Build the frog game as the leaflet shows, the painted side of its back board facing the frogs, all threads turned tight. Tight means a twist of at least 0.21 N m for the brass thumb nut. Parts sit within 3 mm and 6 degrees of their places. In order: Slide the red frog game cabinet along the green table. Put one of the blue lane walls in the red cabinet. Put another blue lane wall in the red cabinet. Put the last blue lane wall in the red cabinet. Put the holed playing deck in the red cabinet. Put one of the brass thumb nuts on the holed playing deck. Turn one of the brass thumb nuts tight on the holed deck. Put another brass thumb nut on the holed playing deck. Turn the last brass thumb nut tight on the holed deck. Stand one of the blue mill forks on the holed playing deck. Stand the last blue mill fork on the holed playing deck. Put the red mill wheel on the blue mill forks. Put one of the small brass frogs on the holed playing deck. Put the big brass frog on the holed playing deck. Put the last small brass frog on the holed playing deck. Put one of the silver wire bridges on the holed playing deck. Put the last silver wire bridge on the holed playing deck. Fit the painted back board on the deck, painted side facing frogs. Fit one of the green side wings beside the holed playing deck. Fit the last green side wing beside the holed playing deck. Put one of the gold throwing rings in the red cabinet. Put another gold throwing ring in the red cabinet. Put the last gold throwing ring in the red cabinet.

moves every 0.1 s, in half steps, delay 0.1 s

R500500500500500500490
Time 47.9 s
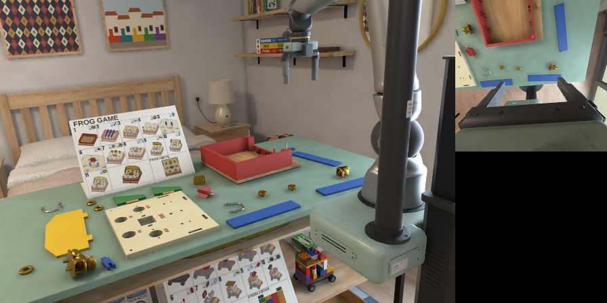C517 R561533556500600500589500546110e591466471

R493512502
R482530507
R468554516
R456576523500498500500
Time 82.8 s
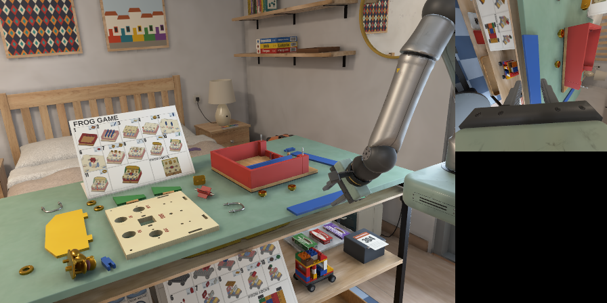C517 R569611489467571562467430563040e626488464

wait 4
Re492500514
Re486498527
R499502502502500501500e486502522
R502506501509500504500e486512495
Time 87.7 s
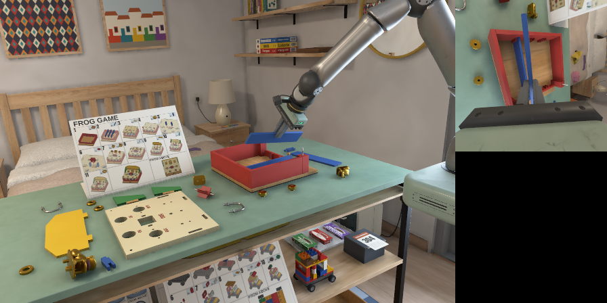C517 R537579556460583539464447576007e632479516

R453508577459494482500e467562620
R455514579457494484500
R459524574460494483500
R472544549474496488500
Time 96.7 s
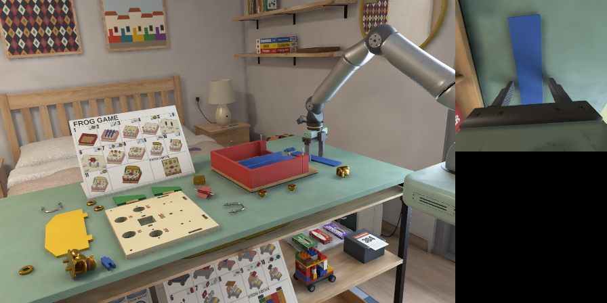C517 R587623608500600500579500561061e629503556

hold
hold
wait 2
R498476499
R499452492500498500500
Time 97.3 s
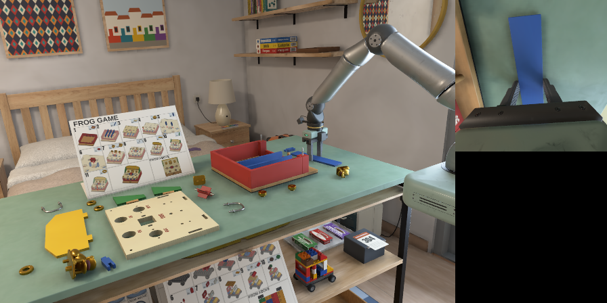C517 R587621608500600500579500561049e630502556

R495430466500488500500
R489418440498478499500
R487408423498474499500
R484406417500472500500
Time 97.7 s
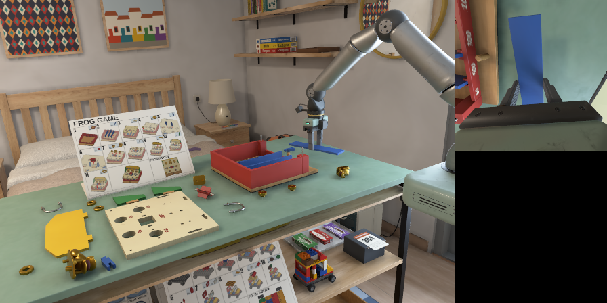C517 R584603597500600500570500571049e635490545

R484414407500466500500
R483426398498462499500
R481452394500460497500
R482474393498458499500
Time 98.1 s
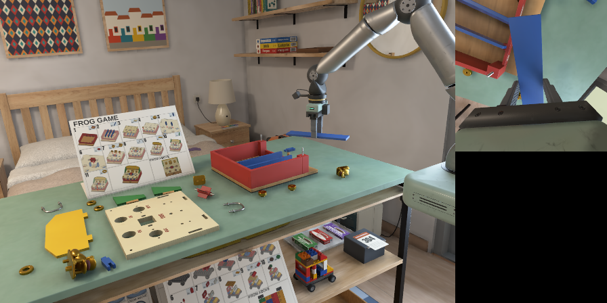C517 R581587575500600501547499588049e642478531

R484490404498462499500
R487498426500468500500
R489500447500478500500
R493500465500486500500
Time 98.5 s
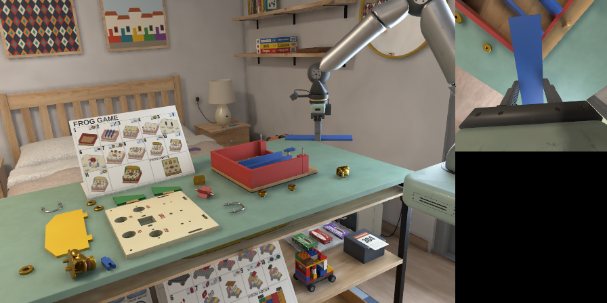C517 R577586558500600500524499597049e644475524

R496500485
hold
hold
R500500500 B500504500
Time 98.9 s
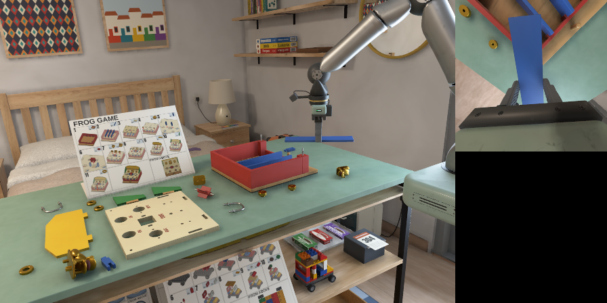C517 R577586556500600501522499598049e644475524

B500516500
B500531500
B500544500
B500552500
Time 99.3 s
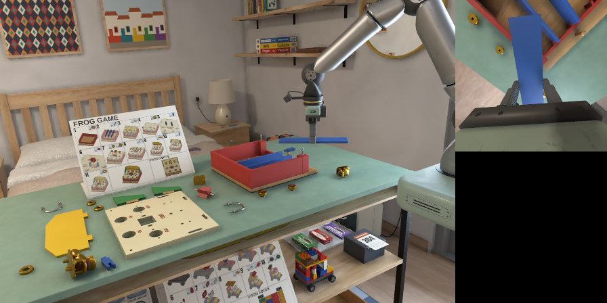C517 R566586550500600500522500598049e633475518

B500554500
B500551500
B500543500
B500530500
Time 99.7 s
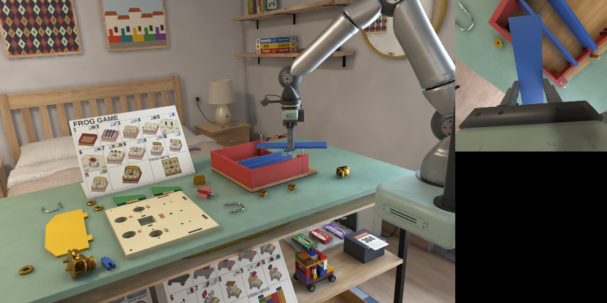C517 R546586540500600501522499598049e613475508

B500514500
R503498502499500502500
hold
hold
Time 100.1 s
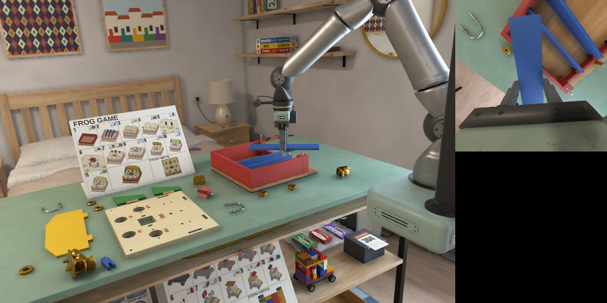C517 R543586538500600500522500598049e610475506

hold
hold
R497500480500492500500
R493500455500482500500
R489500430500472500500
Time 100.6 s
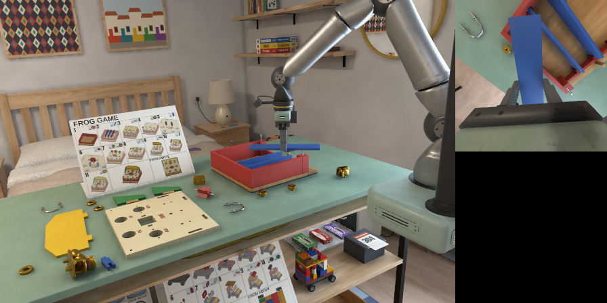C517 R543586535500600500517500598049e610474505

R485504412501464498500
R483518398501458498500
R482534393500458500500
R485554402500462500500
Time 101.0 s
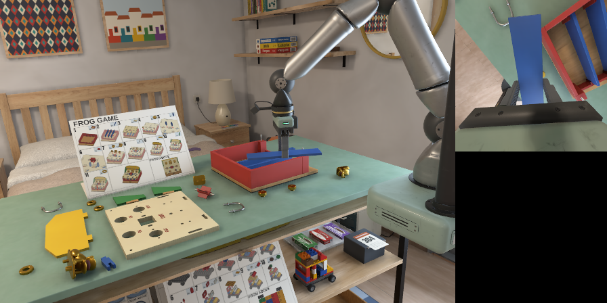C517 R539589515500600501489499599049e608474500

R486572411500468500500
R485582419500472500500
R487582426500474500500
R490574436497478500500
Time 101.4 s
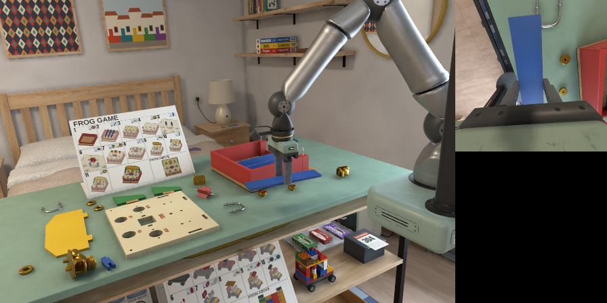C517 R536605496501600501465499594049e595481498

R492564447497482500500
R494552468500488500500
R498542486
R500530497
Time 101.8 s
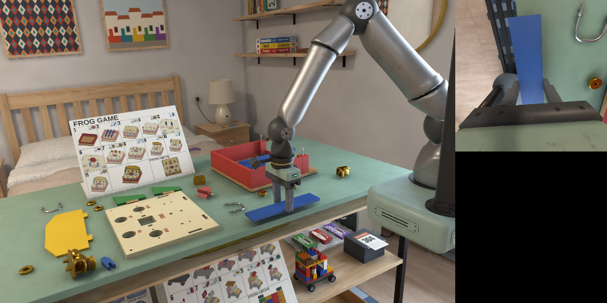C517 R534619486501600501454500589049e585487496

R500520500
R500510500
hold
hold
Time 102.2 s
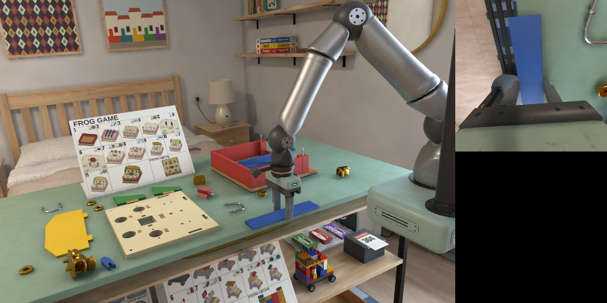C517 R534623486500600500454500589049e583489496

hold
R502502501500498500519
hold
hold
hold
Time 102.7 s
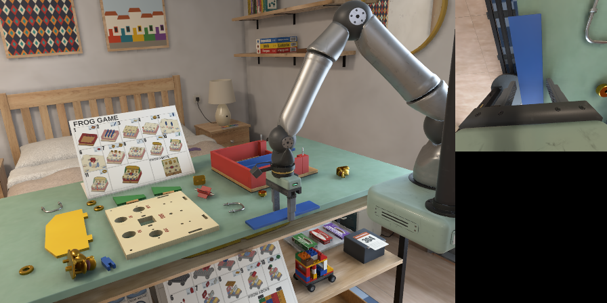C517 R534623486500600500454500589068e583489496

R498488499
R498468499
R500462493511500505472
R503470482528500513500
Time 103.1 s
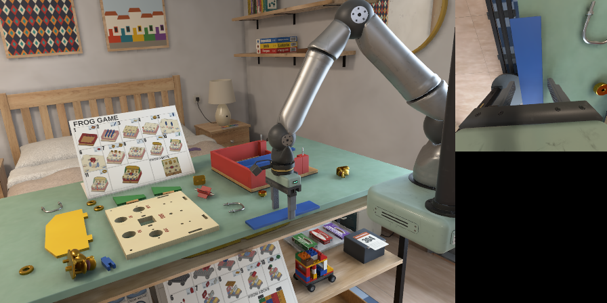C517 R534618486499600502454498589067e587485493

R504480471540500520500e522476385
R504486468547500524500e517488381
R503490465550500527500e512502382
R504490464550500527500
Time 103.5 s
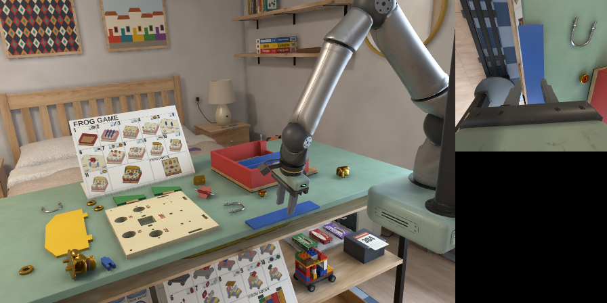C517 R535614480485594531456465583040e590483468

R504490468544500525500
R502492474537500520500
R501494481528500516500
R501496486517498510500
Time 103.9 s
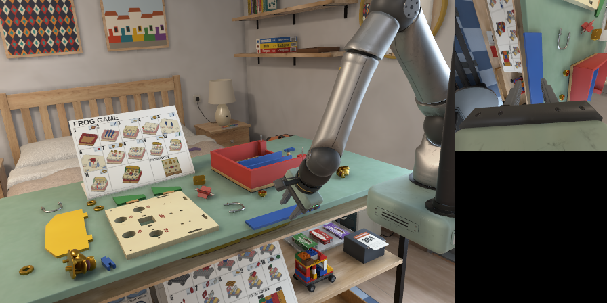C517 R536613473471576558465435567040e592487450

R501496491511498505500
R500498497506500502500
hold
hold
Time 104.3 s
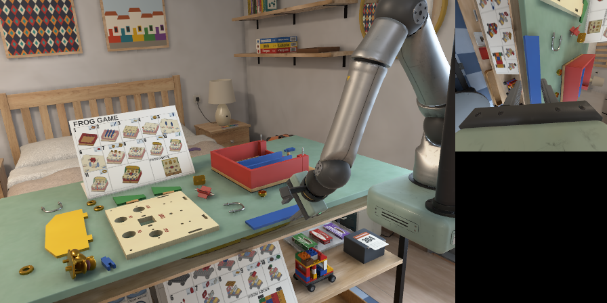C517 R536612472468571563467429562040e592489447

hold
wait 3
R500506503508500506500
R502512507519500511500
R506518509531500515500
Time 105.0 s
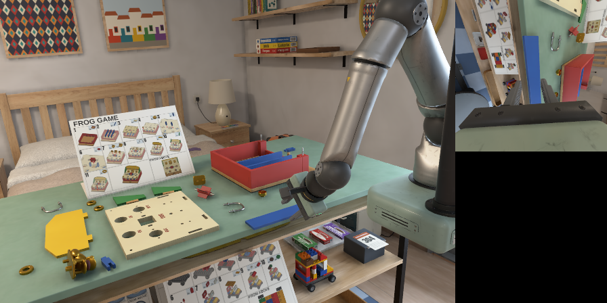C517 R536613472466567566469425559040e590492442

R507518510537500520500e466566445
R506520509541500522500e453578459
R506522512542500523500e450590461
R509522509542500523500e450600463
